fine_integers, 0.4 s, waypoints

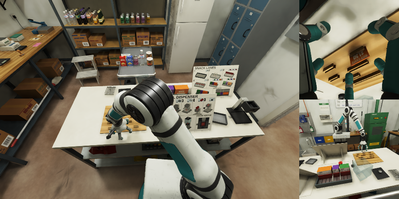R 395 421 61, 16 3 -99, 98 14 16, 105, tips 0 -61 147, 58 -19 147, 35 49 147, -36 49 146, -58 -19 147. Base. Camera 19 195 854, 65 4 -76, 7 -100 0
39505,42094,6127,19860,22940,1857,10537,0,-6089,14681,5784,-1871,14665,3547,4881,14684,-3558,4933,14636,-5767,-1879,14663,0,0,0

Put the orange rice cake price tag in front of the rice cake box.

39393,42075,3775,19862,22938,1859,10565,0,-6110,14680,5872,-1881,14684,3561,4968,14713,-3566,4962,14633,-5757,-1846,14637,1,-3,6
